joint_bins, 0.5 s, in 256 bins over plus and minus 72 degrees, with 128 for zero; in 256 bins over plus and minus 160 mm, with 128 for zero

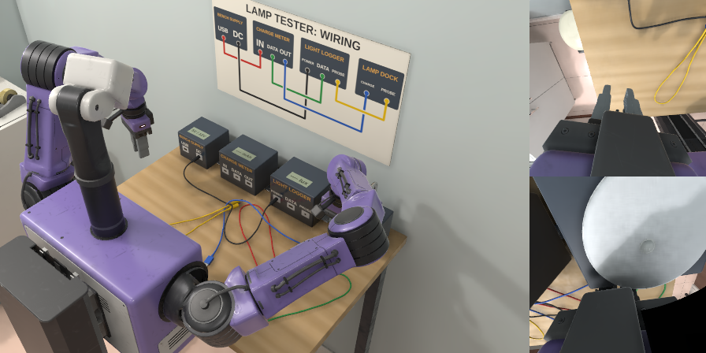R joints 114 32 50 83 -39 -83 63, 566 -200 48, -5 0 -100, 0 -100 0, 12. L joints 168 -1 -21 121 23 -57 -27, 406 359 156, 0 -1 -100, -30 -95 1, 26. Torso joints 719. Base. Camera -327 -681 1104, 59 48 -65, 63 -78 0

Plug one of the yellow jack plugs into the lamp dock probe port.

128 128 128 128 128 128 128 18 126 122 148 137 129 141 129 56 128 128 128 128
